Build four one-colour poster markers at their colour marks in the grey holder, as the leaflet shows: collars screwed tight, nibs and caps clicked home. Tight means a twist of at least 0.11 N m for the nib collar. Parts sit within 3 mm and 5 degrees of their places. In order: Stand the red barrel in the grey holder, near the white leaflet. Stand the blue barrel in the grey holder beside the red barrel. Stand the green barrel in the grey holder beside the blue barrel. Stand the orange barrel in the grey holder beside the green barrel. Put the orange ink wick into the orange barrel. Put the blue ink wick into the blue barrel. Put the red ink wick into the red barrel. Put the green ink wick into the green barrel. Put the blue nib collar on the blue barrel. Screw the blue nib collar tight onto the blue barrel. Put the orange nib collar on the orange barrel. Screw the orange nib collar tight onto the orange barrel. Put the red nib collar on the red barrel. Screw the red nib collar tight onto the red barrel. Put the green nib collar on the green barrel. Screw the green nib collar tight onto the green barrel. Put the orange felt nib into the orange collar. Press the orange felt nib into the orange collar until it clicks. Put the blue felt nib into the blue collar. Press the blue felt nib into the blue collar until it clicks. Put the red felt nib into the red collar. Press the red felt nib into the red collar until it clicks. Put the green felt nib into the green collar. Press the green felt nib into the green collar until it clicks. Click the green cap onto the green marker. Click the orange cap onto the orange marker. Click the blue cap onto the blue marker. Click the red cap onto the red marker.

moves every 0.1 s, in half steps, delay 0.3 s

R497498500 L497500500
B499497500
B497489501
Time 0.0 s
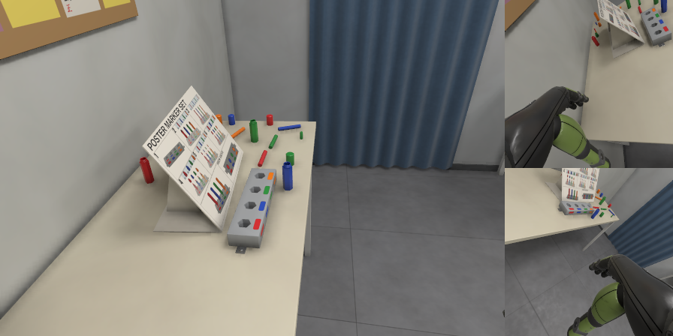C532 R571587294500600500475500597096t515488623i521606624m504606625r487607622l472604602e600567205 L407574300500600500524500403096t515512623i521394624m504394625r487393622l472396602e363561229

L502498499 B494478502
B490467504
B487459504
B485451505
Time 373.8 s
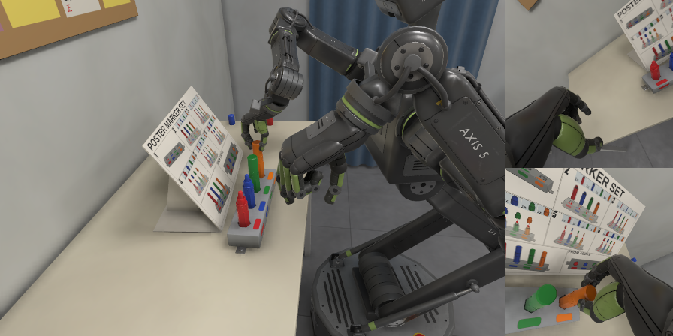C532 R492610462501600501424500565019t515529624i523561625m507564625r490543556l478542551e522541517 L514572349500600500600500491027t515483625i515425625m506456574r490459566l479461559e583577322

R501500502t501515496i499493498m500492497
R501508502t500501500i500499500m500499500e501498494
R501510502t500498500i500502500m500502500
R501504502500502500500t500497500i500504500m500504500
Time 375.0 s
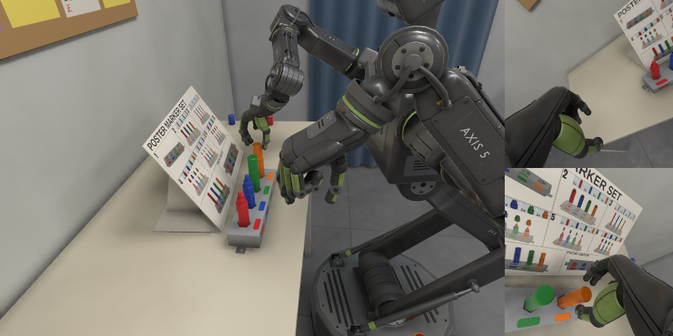C532 R492606462501600501424500565043t515518624i524575625m506576625r490541561l478540555e523539517 L514572349500600500600500491027t515483625i515425625m506456574r490459566l479461559e583577322

R477488603500496500500l500500502e530504592
R475494601500496500500r500500502l500500502e532514588
R477498603500496500500r500499501e533522587
R477500603501496502500e536526584
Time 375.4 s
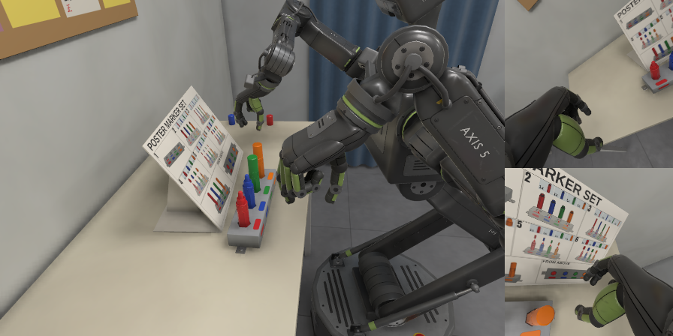C532 R488600480501600501423501563044t515518624i524576625m506576625r490541565l479539558e528538533 L514572349500600500600500490027t515483625i515425625m506456574r490459566l479461559e583577322

R477502603501496502500e538528577
R478506602e542532572
R477508603500498500500e544534568
R477508600498496501500e544536562
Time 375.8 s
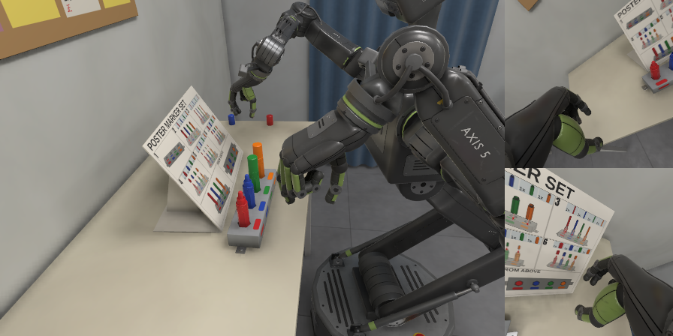C532 R483600503501600501421500561044t515518624i524576625m506576625r490540566l479539559e536542553 L514572349500600500600500491027t515483625i515425625m506456574r490459566l479461559e583577322

R475510601e545538557
R477514603501496502500e544540549
R477516603501496502500e542540543
R477518600500496500500e539536538
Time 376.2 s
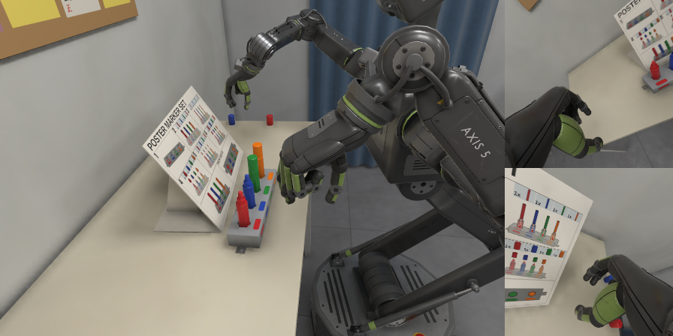C532 R478602525501600500419501559044t515518624i524576625m506576625r490540566l479539559e546550568 L514572349500600500600500491027t515483625i515425625m506456574r490459566l479461559e584577322

R477522597500496500500e534534531
R476526599500496500500e530534527
R477528597e526532522
R479534596500496503500e523530518
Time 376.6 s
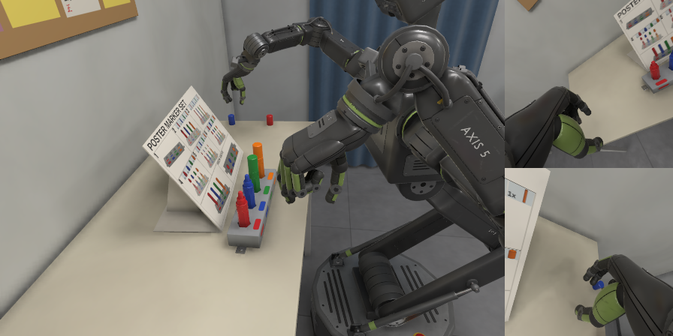C532 R473606548501600500417501556044t515518624i524576625m506576625r490540566l479539559e555558578 L514572349500600500600500491027t515483625i515425625m506456574r490459566l479461559e583578322

R478540592500496503500
R478548589500496500500
R480552576
R486552558500498503500
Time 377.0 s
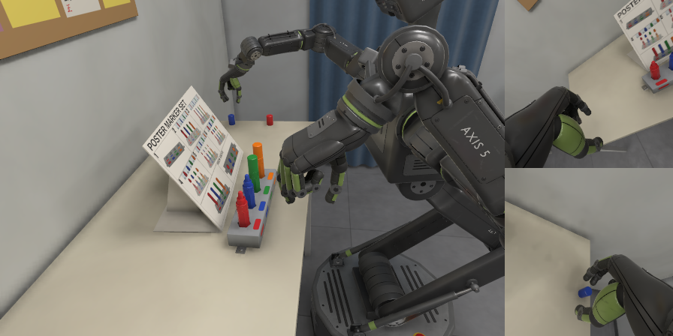C532 R469614569501600500415501553044t515518624i524576625m506576625r490540566l479539559e561565582 L514572349500600500600500491027t515483625i515425625m506456574r490459566l479461559e584577322

R491540536500498503500
R496520517
hold
hold
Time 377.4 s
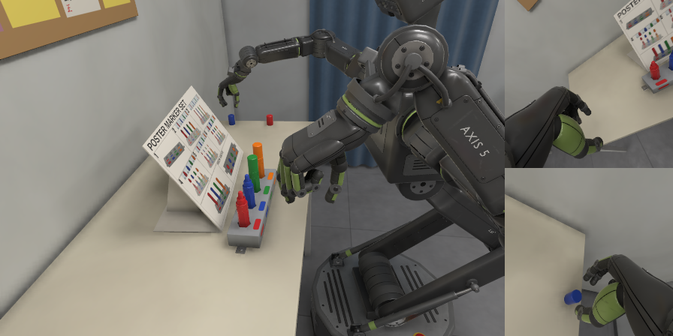C532 R466625584501600500414501552044t515518624i524576625m506576625r490540566l479539559e562570584 L514572349500600500600500491027t515483625i515425625m506456574r490459566l479461559e583577322

hold
hold
R503516500t500505500i500495500m500495500
R503536500
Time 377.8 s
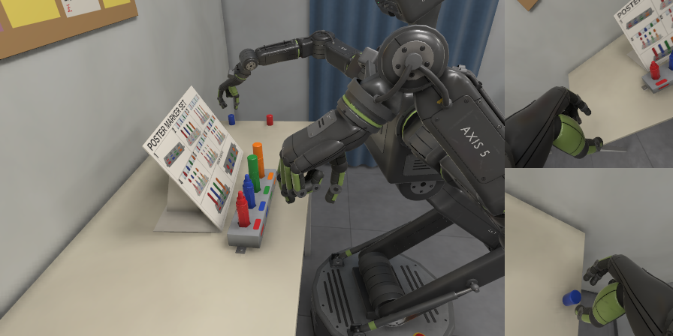C532 R465627585500600500414500551044t515518624i524576625m506576625r490540566l479539559e562571584 L514572349500600500600500491027t515483625i515425625m506456574r490459566l479461559e583577322

R502546499t500505500i500495500m500495500
R502546499t500504500i500495500m500495500
R500538500t500504500i500495500m500495500
R500528500t500504500i500495500m500495500
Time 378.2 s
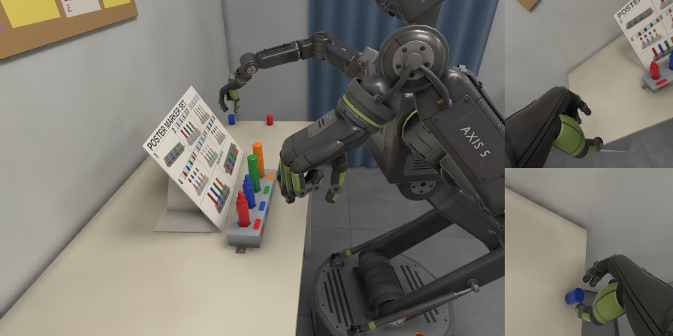C532 R466632585500600500414500551036t515521624i524572625m506572625r490540566l479539559e562572584 L514572349500600500600500491027t515483625i515425625m506456574r490459566l479461559e583577322

R500512500t500504500i500495500m500495500
Rt500504500i500495500m500495500
R502498499t500502500i500494500m500495500
Rt500504499i499498499m500499499
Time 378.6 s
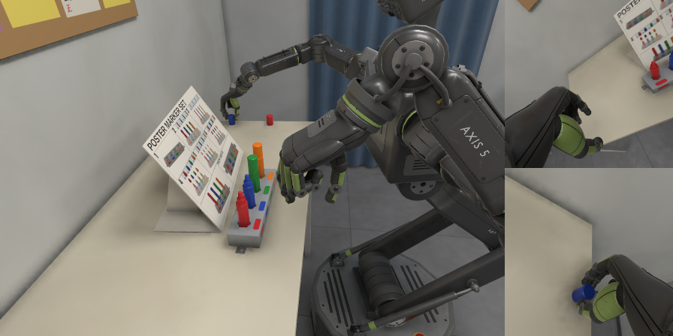C532 R466639585500600500414500551026t515526624i524566625m506566625r490540566l479539559e560574584 L514572349500600500600500491027t515483625i515425625m506456574r490459566l479461559e583577322

Rt501511497i499497498m500497498r500500498l500500498
R500496500t501517495i498495498m500495497r500500497
R500480500i499493498m499494497l501500497
R500460497t501515496i499492498m499493497r500500497
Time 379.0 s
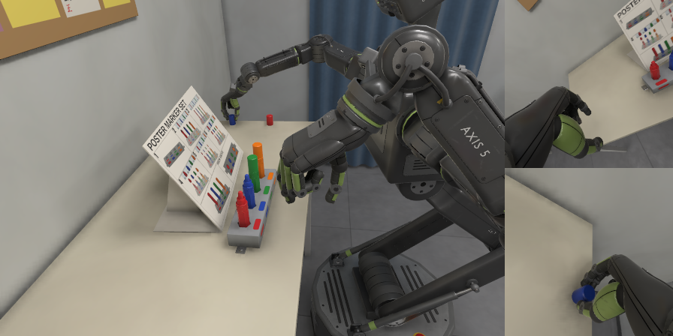C532 R466639585500600500414500551023t515526625i524563626m506564625r490540566l479539559e560575584 L514572349500600500600500491027t515483625i515425625m506456574r490459566l479461559e583577322

R504442483502498499500i499491497r500500497l501501498
R508432462l501501498
R511432439500496500500i498492498r500500497l500500498
R513440419m500493498l500500498
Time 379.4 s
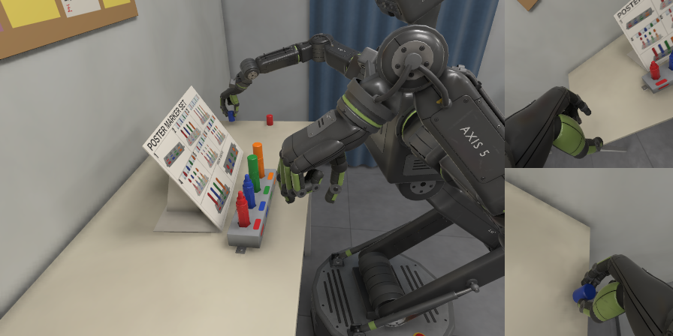C532 R466634585500600500414500551021t515529624i524564625m506564625r490540562l479539556e561574584 L514572349500600500600500491027t515483625i515425625m506456574r490459566l479461559e583577322

R514450408500496500500r500501497l500500498
R514458402
R514464402499498498500l500501498e475468482
R514468402500496497500r499501498e467464476
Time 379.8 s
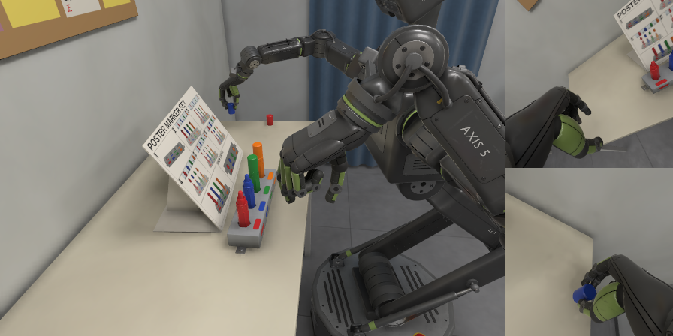C532 R468620570500600500413500549021t515528624i524564625m506564625r491540559l479540554e561571584 L514572349500600500600500491027t515483625i515425625m506456574r490459566l479461559e583577322

R515470399e465466474
R516474398500496500500e462468470
R516476401t501515496r500502499l500501499e461468465
R516476401499496498500e458466459
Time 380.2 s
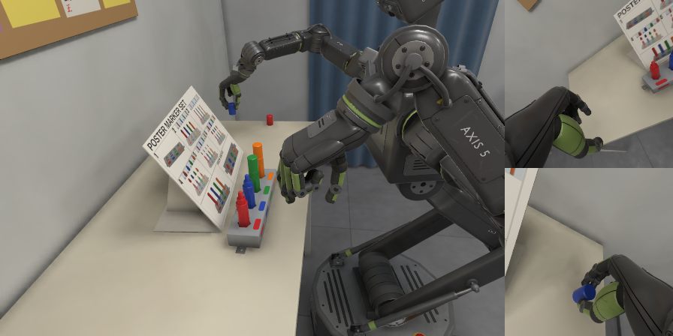C532 R470612548501600501412500547021t515528624i523564625m506564625r490541557l478541552e556565580 L514572349500600500600500491027t515483625i515425625m506456574r490459566l479461559e583577322

R516478398e456464453
R516478398500496500500e454464448
R516480398e454466442
R516484398499496498500e455468436
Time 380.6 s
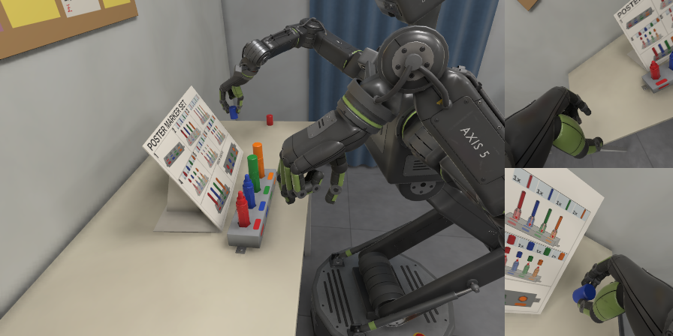C532 R473607522501600501411500545021t515528624i523564625m506564625r490543556l478542551e545555570 L514572349500600500600500491027t515483625i515425625m506456574r490459566l479461559e583577322

R515484396e456470432
R515484399e460470427
R515484399498496501500e464474423
R516486401e467478420
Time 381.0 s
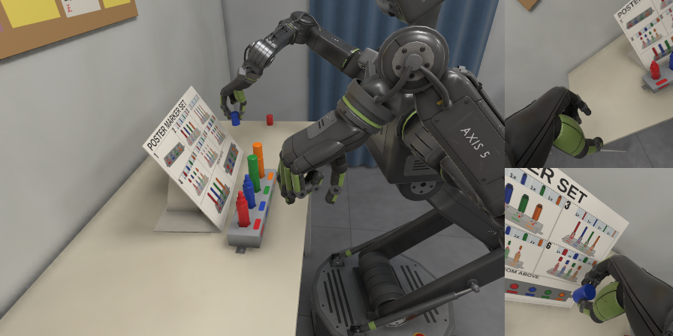C532 R476603502501600501410500543021t515528624i523564625m506564625r490543556l478542551e537550560 L514572349500600500600500491027t515483625i515425625m506456574r490459566l479461559e583577322

R518488399499496498500e469480416
R516488398499496498500e473484411
R516488398498496501500t500514496e478488409
R516490398498496501500e484492406
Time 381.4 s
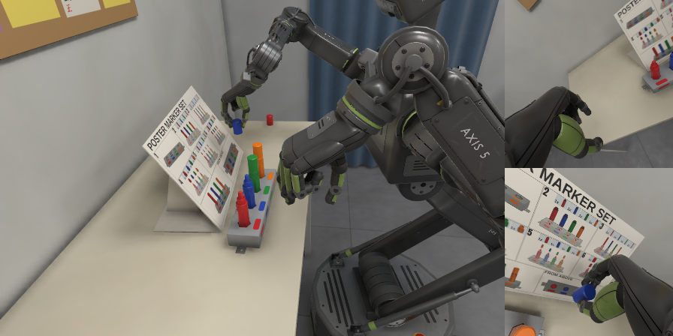C532 R478600479500600500409500541021t515528624i523564625m506564625r490543556l478542551e528544543 L514572349500600500600500491027t515483625i515425625m506456574r490459566l479461559e583577322

R516492398500496500500e489494402
R518494399e493498401
R519498398498496501500e496504402
R516500401e488528408
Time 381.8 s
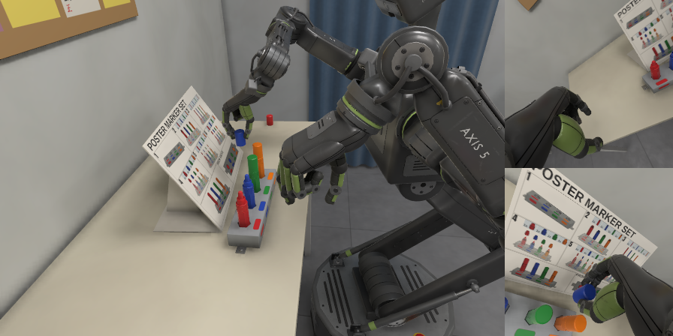C532 R481598456500600500408500538021t515528624i523564625m506564625r490543556l478542551e523541523 L514572349500600500600500491027t515483625i515425625m506456574r490459566l479461559e583577322

R512502414497498500500e483548420
R510506434499498498500e491542437
R506504466
R504500492
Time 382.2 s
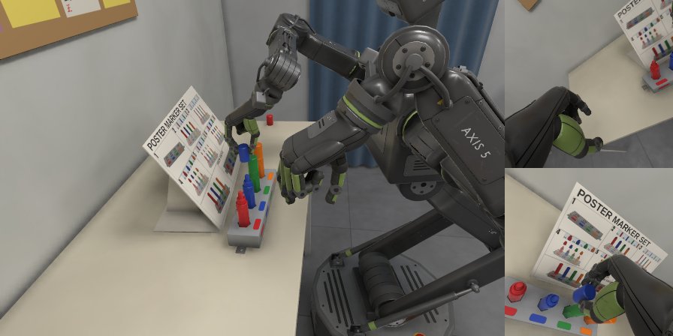C532 R484598433500600500407500536020t515528624i523564625m506564625r490543556l478542551e521543502 L514572349500600500600500491027t515483625i515425625m506456574r490459566l479461559e583577322

hold
hold
hold
hold
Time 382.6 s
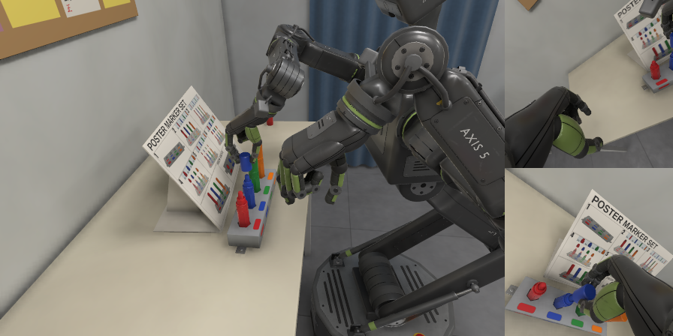C532 R485599426501600500407501536021t515528624i523564625m506564625r490543556l478542551e520548493 L514572349500600500600500491027t515483625i515425625m506456574r490459566l479461559e583577322

R501508502500500503500t502523492i498487495m500488495r500500501l500499501
R501518504498500504500t504533486i498482493m500484492
R501518504t504534486m500483492
R501516502498500501500i497482493m499483492l501500500
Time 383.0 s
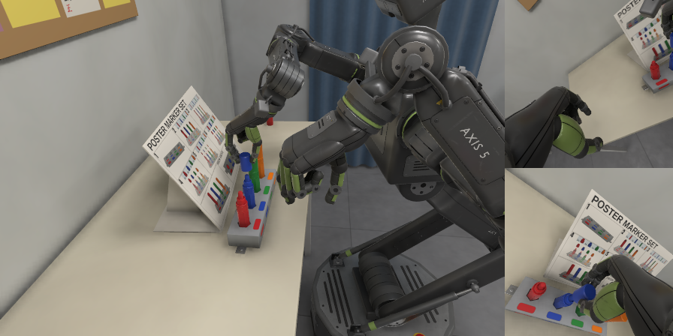C532 R484599426500600500407500536020t515528624i523564625m506564625r490543556l478542551e520548494 L514572349500600500600500491027t515483625i515425625m506456574r490459566l479461559e583577322

R501514502r500500499
R501516502t504534485
R501524502e491522495
R501534502e485536497
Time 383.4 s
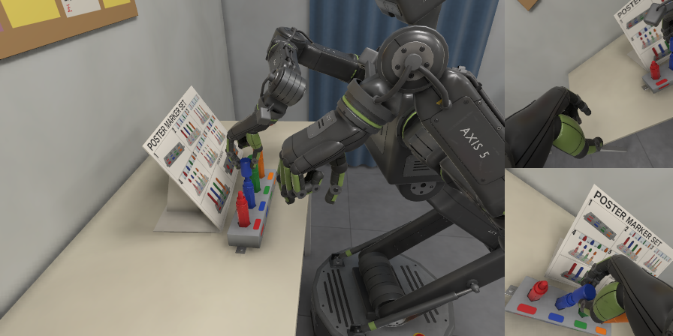C532 R484603427499600499407499536019t514529624i524562625m506563625r490543557l478541551e519550494 L514572349500600500600500491027t515483625i515425625m506456574r490459566l479461559e583577322

R501532502e487532497
R500524503
R503518503
R504520502
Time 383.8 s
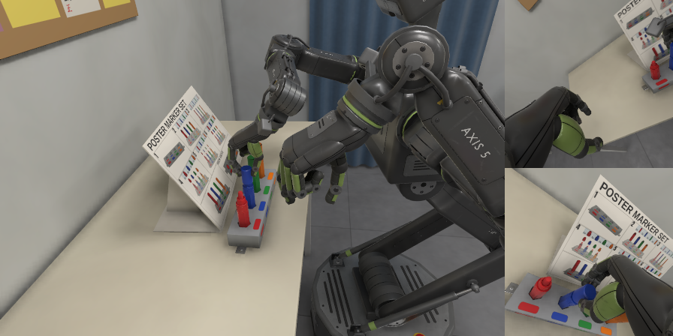C532 R484610427499600500407499536019t514529624i523563625m506563625r490543556l478541551e517555494 L514572349500600500600500491027t515483625i515425625m506456574r490459566l479461559e583577322

R501522502
R501516502
R501498502
R501482502
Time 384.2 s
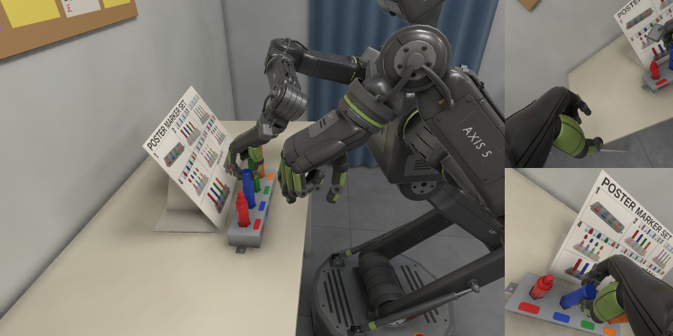C532 R484612427498600499407498536019t514529624i523563625m505563625r490543556l478541551e516557494 L514572349500600500600500491027t515483625i515425625m506456574r490459566l479461559e583577322

R501482502
hold
hold
hold
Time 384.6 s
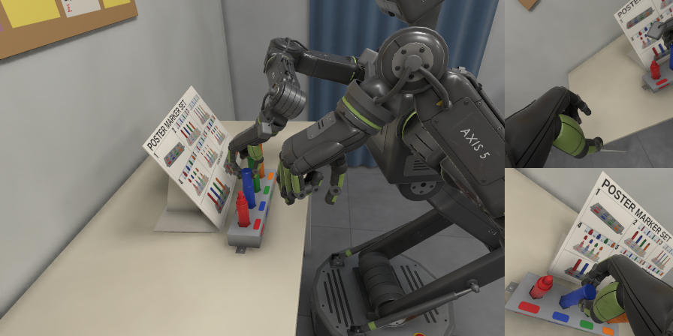C532 R484610426499600500407499536019t514529624i523563625m505563625r490543556l478541551e516557494 L513572349500600500600500491027t515483625i515425625m506456574r490459566l479461559e583577322

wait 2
R501504502t502518494i499491497m500491496
R501510502t500499500i500499500m500499500
Rt500498500i500502500m500502500
R501500502498502501500t500497500i500504500m500504500
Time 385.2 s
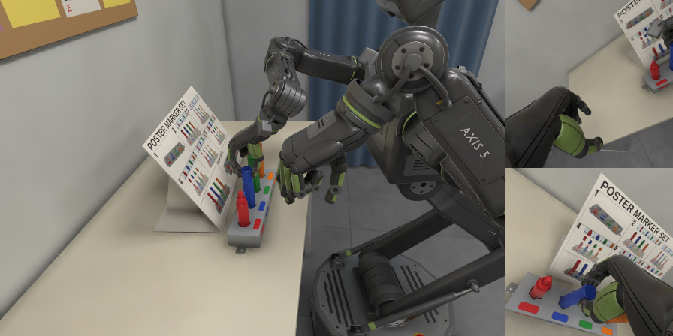C532 R484610427499600500407499536019t514529624i523563625m505563625r490543556l478541551e516556494 L514572349500600500600500491027t515483625i515425625m506456574r490459566l479461559e583577322

Rt500495500i500507500m500507500r500499502l500499502
R503492503500498500500t501498500i500503500m500503500l501498502
R503470503t501492500i500509500m501508500r500498506l500498505
R502450509t501494500r500499504l500500504
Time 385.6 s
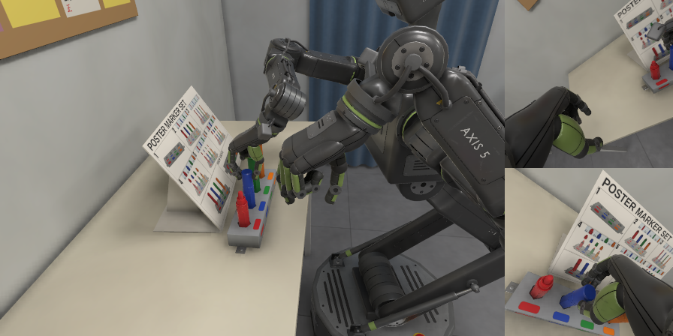C532 R484611427498600499407499536024t514526624i524565625m505565625r490543556l478541551e516557494 L514572349500600500600500491027t515483625i515425625m506456574r490459566l479461559e583577322

R506452542t500495500m501506500l500500503
R510460578r500500502l500500502e501472570
R512474599e501476588
R513484606r500500502l500500502e510472596
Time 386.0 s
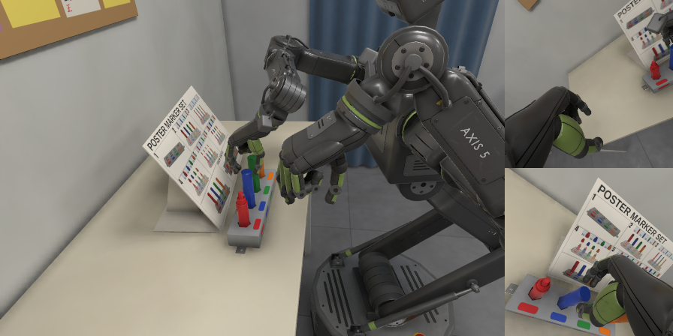C532 R485606427498600499407499535039t515519624i524574625m506573625r490541561l478539555e516555495 L514572349500600500600500491027t515483625i515425625m506456574r490459566l479461559e583577322

R513492606502500499500r500500502e520470595
R513496603l501500502e521482594
R513496603r500500502e521496597
R513500606
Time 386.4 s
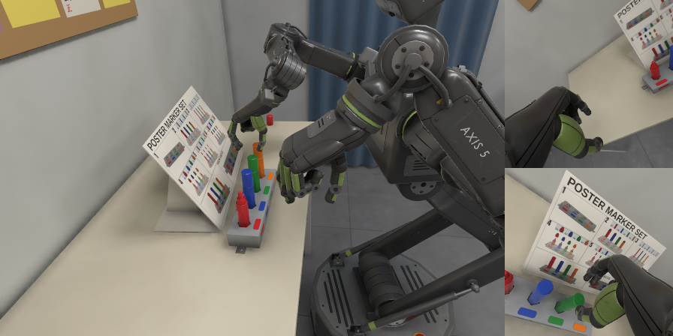C532 R487600446498600499406499535043t515517624i524576625m507576625r490541563l478539557e517549515 L514572349500600500600500491027t515483625i515425625m506456574r490459566l479461559e583577322

R514502608r500499501
R513502606
R513504606503500500500
R513506603e556520592
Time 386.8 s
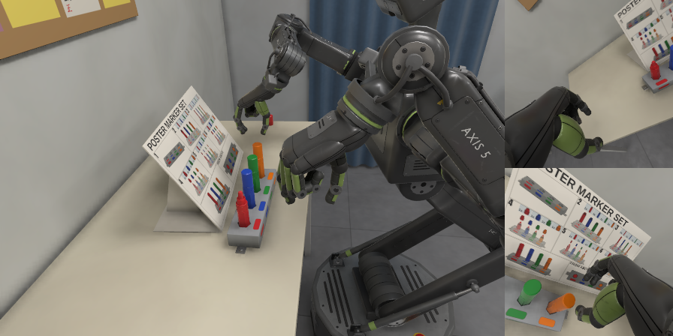C532 R491599469499600499406499535044t515517624i524576625m507576625r490541565l479539559e523547537 L514572349500600500600500491027t515483625i515425625m506456574r490459566l479461559e583577322

R513506603e564524590
R513506603e570534587
R513510606e575542581
R513512606502500499500e583548577
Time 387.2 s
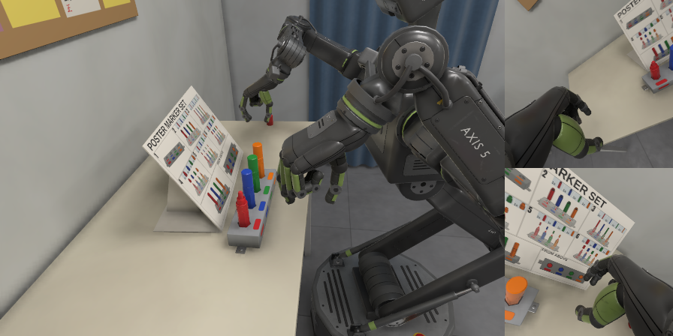C532 R494601492499600500406499535044t515517624i524576625m507576625r490540566l479539559e534552558 L514572349500600500600500491027t515483625i515425625m506456574r490459566l479461559e584577322

R513514603e586550566
R512516602e589554556
R512516602e591556547
R512520602502502499500
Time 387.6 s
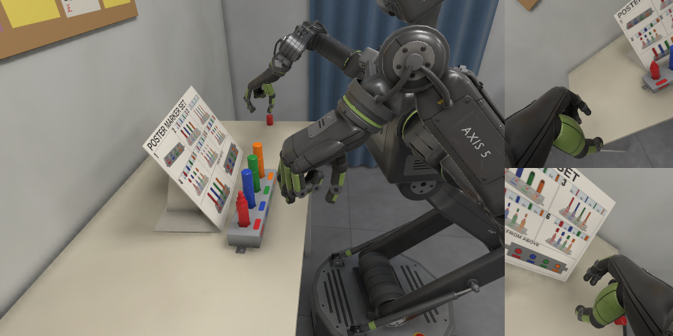C532 R498604518499600500406499535044t515517624i524576625m507576625r490540566l479539559e556564580 L514572349500600500600500491027t515483625i515425625m506456574r490459566l479461559e584577322

R512522602
R512524599
R512528599502500499500
R512534599
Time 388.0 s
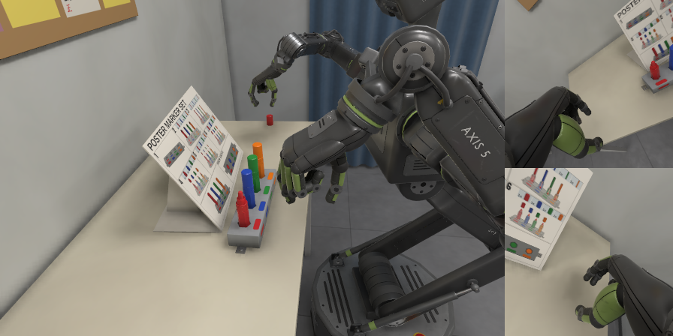C532 R501607537499600500406499535044t515517624i524576625m507576625r490540566l479539559e571574587 L514572349500600500600500491027t515483625i515425625m506456574r490459566l479461559e583577322

R510540596
R509546589500500500500
R508548572
R505544553
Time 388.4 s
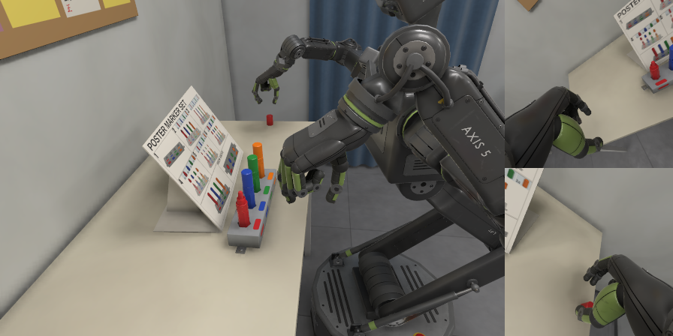C532 R504614559500600501406500535044t515517624i524576625m507576625r490540566l479539559e590584590 L514572349500600500600500491027t515483625i515425625m506456574r490459566l479461559e583577322

R502528527
hold
hold
hold
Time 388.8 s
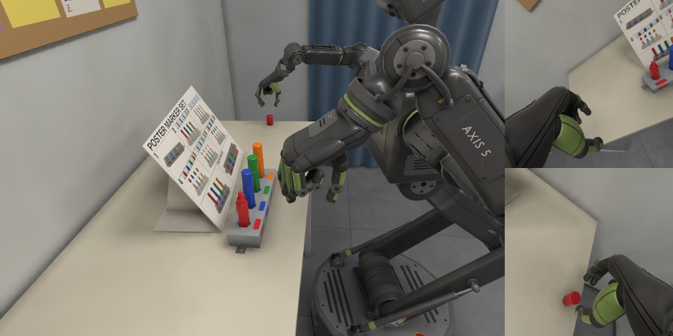C532 R507624575500600501406500535044t515517624i524576625m507576625r490540566l479539559e601588589 L514572349500600500600500491027t515483625i515425625m506456574r490459566l479461559e583577322

hold
hold
R497500500
hold
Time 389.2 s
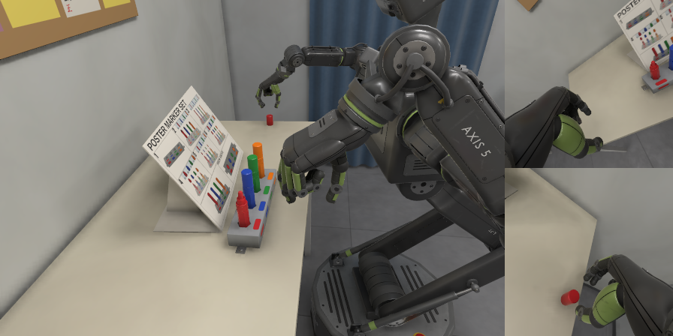C532 R507626576500600501406500535044t515517624i524576625m507576625r490540566l479539559e602589589 L514572349500600500600500491027t515483625i515425625m506456574r490459566l479461559e583577322

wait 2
R500518497499500498500t500505500i500496500m500496500e499508498
R499538496
R499548498i500496500m500496500
R500550500497500500500t500503500i500496500m500496500
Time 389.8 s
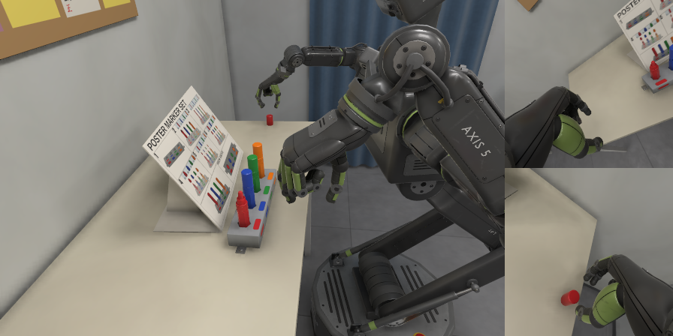C532 R507626576500600501406500535043t515517624i524576625m507576625r490540566l479539559e602588589 L514572349500600500600500491027t515483625i515425625m506456574r490459566l479461559e583577322

R499542498t500503500i500496500m500496500
R499530498i500496500m500496500
R499514498t500503500i500496500m500496500
R500504500t500503500i500496500m500496500
